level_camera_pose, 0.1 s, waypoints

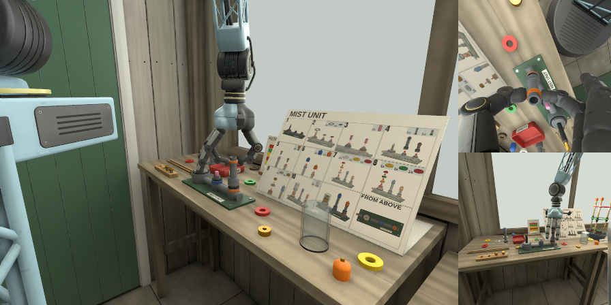R 8 195 688, -4 100 -1, -99 -4 -10, 22, tips 0 -25 157, 30 96 176, 0 20 159, -30 95 176. Camera 312, 0 23 97, 100 1 0
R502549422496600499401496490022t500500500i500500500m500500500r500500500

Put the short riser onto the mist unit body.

R502549422497600502417496555008t500510495m500482492r500501500
